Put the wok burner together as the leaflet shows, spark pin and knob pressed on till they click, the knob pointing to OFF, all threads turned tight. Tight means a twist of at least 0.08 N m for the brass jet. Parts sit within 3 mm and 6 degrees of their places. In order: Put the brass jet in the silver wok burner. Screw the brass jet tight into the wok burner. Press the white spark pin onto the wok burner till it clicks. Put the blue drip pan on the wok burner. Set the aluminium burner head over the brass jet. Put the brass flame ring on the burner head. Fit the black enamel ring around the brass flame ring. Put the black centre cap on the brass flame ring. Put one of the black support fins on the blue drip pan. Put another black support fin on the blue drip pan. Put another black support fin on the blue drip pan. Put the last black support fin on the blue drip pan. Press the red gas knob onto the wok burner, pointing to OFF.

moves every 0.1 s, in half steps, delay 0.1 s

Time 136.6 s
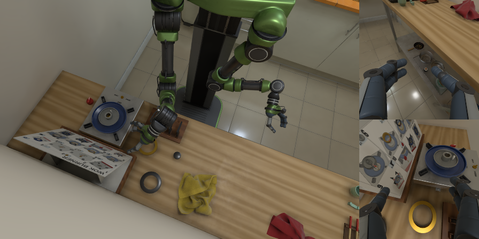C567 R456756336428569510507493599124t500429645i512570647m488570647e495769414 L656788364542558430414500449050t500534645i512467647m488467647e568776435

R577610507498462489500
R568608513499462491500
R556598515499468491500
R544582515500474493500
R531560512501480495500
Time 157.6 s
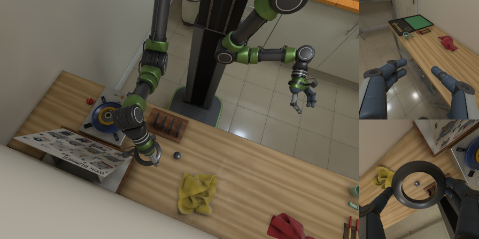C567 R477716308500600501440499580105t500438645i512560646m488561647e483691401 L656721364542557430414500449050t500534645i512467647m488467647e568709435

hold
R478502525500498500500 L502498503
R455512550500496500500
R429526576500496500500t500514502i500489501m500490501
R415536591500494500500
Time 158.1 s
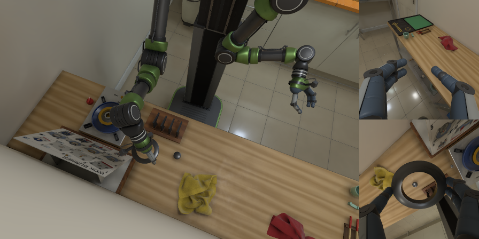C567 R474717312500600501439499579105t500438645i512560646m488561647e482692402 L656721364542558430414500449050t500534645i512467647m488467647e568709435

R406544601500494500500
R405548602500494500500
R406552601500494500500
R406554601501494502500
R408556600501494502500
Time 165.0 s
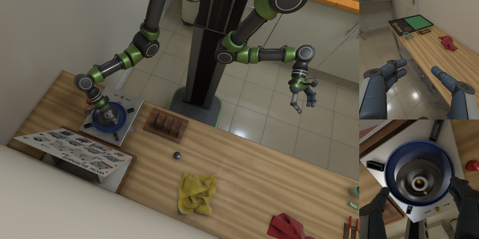C567 R416766373499600501428499570123t500429646i512570646m488569647e469709441 L656720364542557430414500449050t500534645i512467647m488467647e568709435

hold
R529486490496498505500t500508500i500491500m500491500
R560474476493496511500t500511500i500487500m500488500
R593464460489494516500t500511500i500488500m500488500
R614460453486494520500t500510499i500488500m500489500
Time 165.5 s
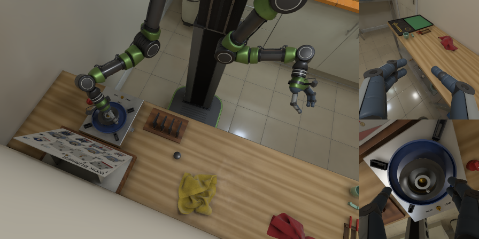C567 R419764371498600500428498569110t500435646i512563647m488562647e472710441 L656720364542557430414500449050t500534645i512467647m488467647e568709435

R626460445485494521500t500510499i500488500m500488500
R632466444484494519500t500511500i500488500m500488500
R633474441484492519500t500512500i500488500m500488500
R633484441482492520500t500512500i500488500m500488500
R633492441482492520500t500511500i500495500m500495500
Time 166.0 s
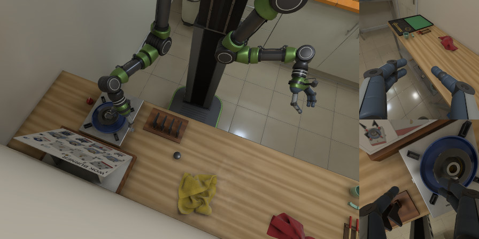C567 R442757360484598490425494566077t500451646i512546646m488545647e486714448 L656720364542557430414500449050t500534645i512467647m488467647e568709435

R635500442482492520500t500505500i500495500m500495500
R635508442481492519500t500501500i500499500m500499500
R635518442481492519500t500504500i500495500m500495500
R631528442481492519500t500502500i500498500m500498500
R629538443482492520500t500505500i500497500m500497500
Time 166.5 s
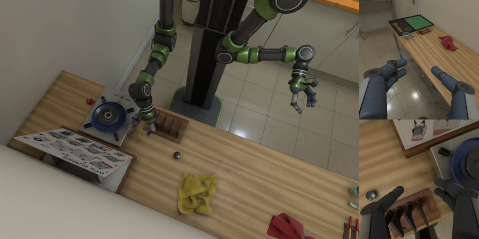C567 R468758348471593478423491563061t500460646i512538647m488538647e493715454 L656720364542557430414500449050t500534645i512467647m488467647e568709435

R628548444482492520500t500499500i500501500m500501500
R624556446481492519500t500499500
R621564448481492519500i500501500m500501500
R616572452481492519500
R608576454483492518500
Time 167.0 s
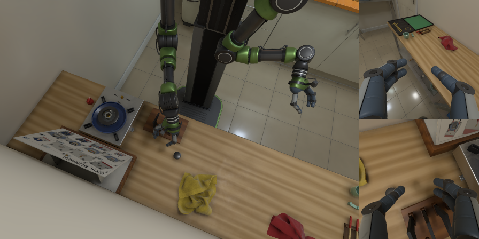C567 R492767336460585466422487561058t500462646i512537646m488537647e496715452 L656721364542557430414500449050t500534645i512467647m488467647e568709435

R597576460483492515500
R581566468485494514500
R561556477487494510500
R540538485
R524524493495496503500
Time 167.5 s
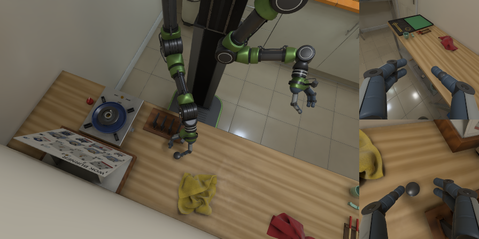C567 R510781328452576456421485559058t500462646i512537646m488537647e501713443 L656721364542558430414500449050t500534645i512467647m488467647e568709435

R512512497
hold
hold
hold
hold
hold
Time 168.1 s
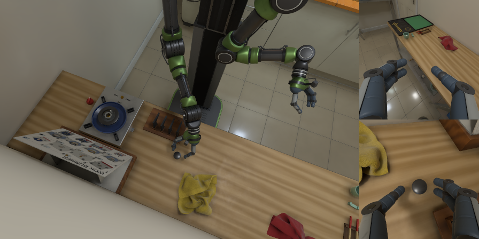C567 R514784326452574453420485558058t500462646i512537646m488537647e502712441 L656721364542557430414500449050t500534645i512467647m488467647e568709435

hold
R497498502
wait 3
R499500503
hold
hold
R492518495498502501500
R484536489
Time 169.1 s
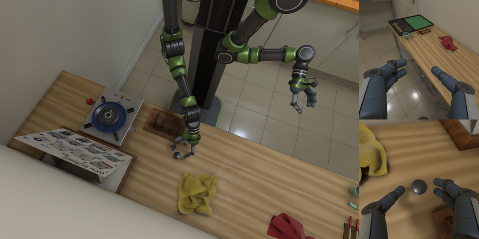C567 R513784326452574453420485558058t500462646i512537646m488537647e502712441 L656721364542557430414500449050t500534645i512467647m488467647e568709435

R480544486
R484540489
R489528493
R493518497
hold
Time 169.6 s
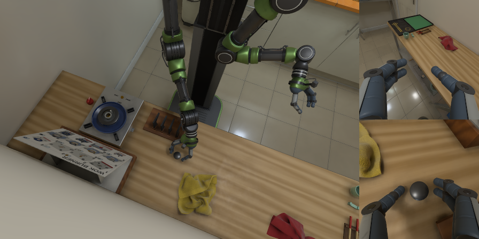C567 R510791324451574453421485559058t500462646i512537646m488537647e503711436 L656721364542558430414500449050t500534645i512467647m488467647e568709435

R497502499
R498502501
hold
hold
hold
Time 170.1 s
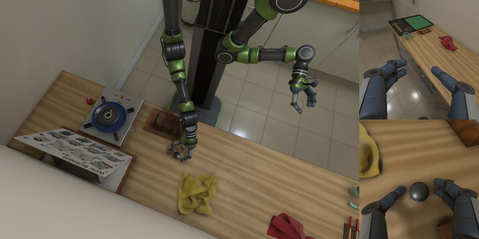C567 R510793323452574453420485559058t500462645i512537646m488537647e503711435 L657721364542557430414500449050t500534645i512467647m488467647e568709435

Rt500501500m500481500
Rm500476496
Rt500513500m500475495
Rt500514500m500475491
Rm500478492
Rm500476489
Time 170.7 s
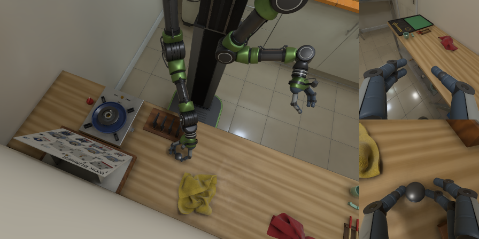C567 R510793323452574453420485559045t500465646i512537646m488518645e503711435 L657721364542558430414500449050t500534645i512467647m488467647e568709435

hold
hold
Rt500512498m500479490
hold
Rt500513498
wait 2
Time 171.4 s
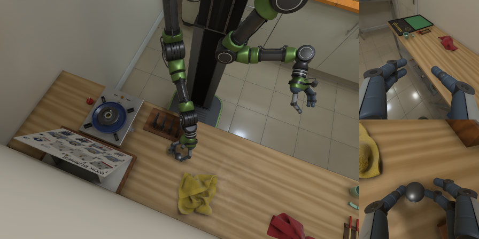C567 R510792323452574453420485559045t500465647i512537646m488516644e503711435 L656721364542557430414500449050t500534645i512467647m488467647e568709435

R488476500
R471452499
R438434498500498500500
R408430502500496500500
R382434510500494500500
R371438515500494500500
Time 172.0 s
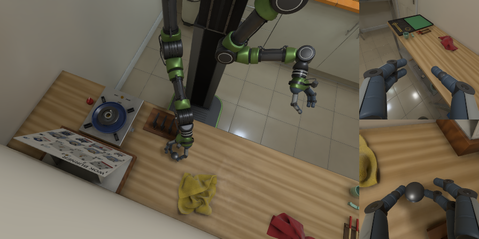C567 R503785323452574453420485558045t500464647i512537646m488515644e500712440 L657721364542558430414500449050t500534645i512467647m488467647e568709435

R366442522500494500500
R368446528498494501500
R368450537498494501500
R368452544498494501500
R370456552
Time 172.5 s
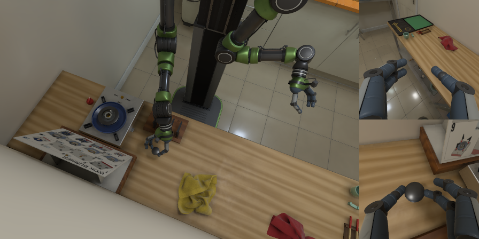C567 R477774327455574451417486555045t500464647i512537646m488515644e494714449 L656721364542557430414500449050t500534645i512467647m488467647e568709435

R372460558501496502500
R374462566501496502500
R377466571501494502500
R380468579
R382470583498494501500
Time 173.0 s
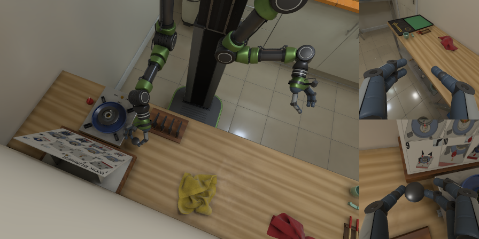C567 R452766338456574450416485551045t500464647i512537646m488515644e492715455 L656720364542557430414500449050t500534645i512467647m488467647e568709435

R386474590
R391478594500496500500
R397482600501496502500
R401484604501496502500
R410488606501496502500
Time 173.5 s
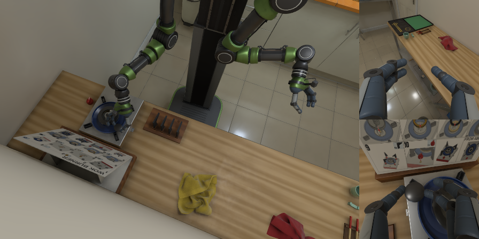C567 R429761355458574447414486548045t500464647i512537646m488515644e492715459 L656720364542557430414500449050t500534645i512467647m488467647e568709435

R423492600501496502500
R444504578
R466516553
R484520528
R493516516500500500500
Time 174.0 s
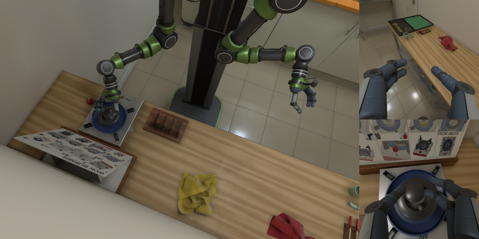C567 R415761372459574446412485546045t500464647i512537646m488515644e492715460 L656720364542557430414500449050t500534645i512467647m488467647e568709435

R498510508
hold
hold
hold
hold
hold
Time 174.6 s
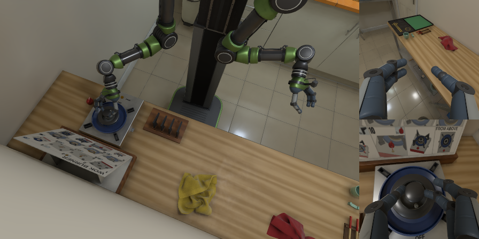C567 R414763374459574446412485546045t500464647i512537646m488515644e492715460 L656720364542557430414500449050t500534645i512467647m488467647e568709435

hold
R503498501
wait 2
R504506502
R505514501499500498500
R505518501
R503518501
R501514502
R501512502
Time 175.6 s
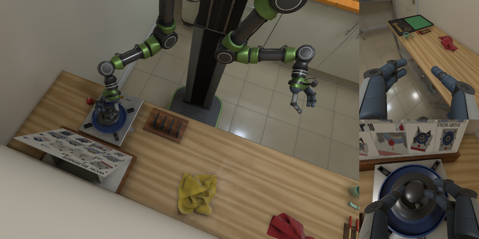C567 R414766374460574446412486546045t500464647i512537646m488515644e492715460 L656720364542557430414500449050t500534645i512467647m488467647e568709435

R501512502
R501510502
R501510502
R501512502
hold
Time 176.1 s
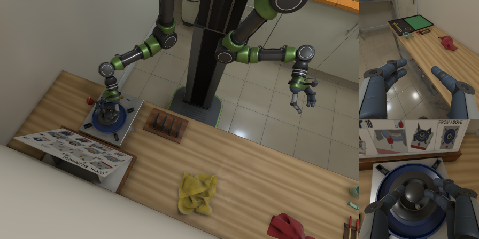C567 R414768374460574446412486546045t500464647i512537646m488515644e492715460 L656720364542557430414500449050t500534645i512467647m488467647e568709435

hold
hold
hold
hold
Rt500507499m500489496
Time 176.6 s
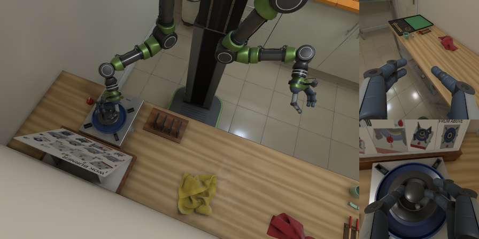C567 R414769374460574446412486546045t500464647i512537646m488515644e492715460 L656721364542557430414500449050t500534645i512467647m488467647e568709435

Rt500501500m500499500
Rt500499500m500501500
Ri500499500
R503498501i500496500
R501488502i500495500
R500482504
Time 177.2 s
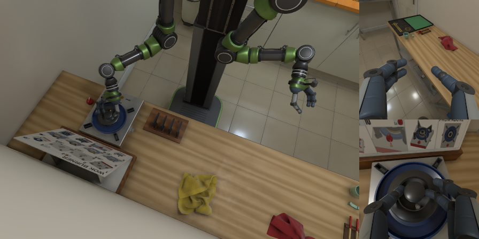C567 R414769374460574446412486546047t500463647i512535647m488517644e492715460 L656720364542557430414500449050t500534645i512467647m488467647e568709435

R495476508m500498500
R490476511
R483478515
R479486520t500502500
R479492520
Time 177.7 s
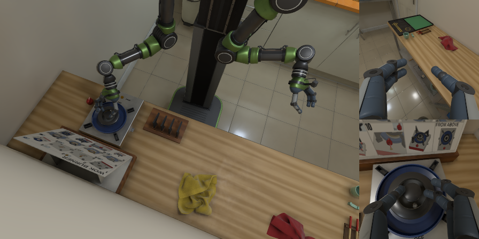C567 R412765375460574446412486546045t500462647i512532647m488516644e492715460 L656720364542557430414500449050t500534645i512467647m488467647e568709435

R481500516
R485508514
R490512511t500506499
R493516509t500508499
R495520508t500511499
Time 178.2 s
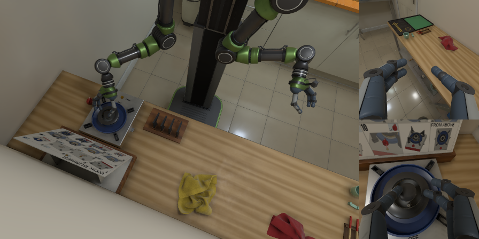C567 R410765377460574446412487546051t500456647i512532647m488516644e490715459 L657721364542558430414500449050t500534645i512467647m488467647e568709435

R495520508t500512499
R495522508t500514499
R495522508t500515499
R493522509504500502500t500515499
R493522509t500516499
